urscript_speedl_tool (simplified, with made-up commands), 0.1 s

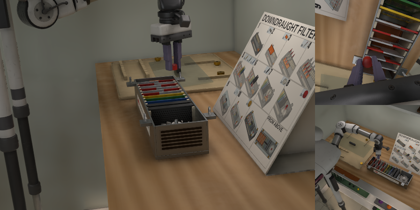R 26 305 1317, 0 100 0, -79 0 -61, 21. Base. Camera 1232, -2 30 95, 100 6 0

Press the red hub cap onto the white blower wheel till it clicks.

speedl(in_tool([0.190, 0.214, 0.000, 0.02, 0.02, -1.07]), a=5)
rq_move(255)
set_base([0.000, 0.000, 0.00])
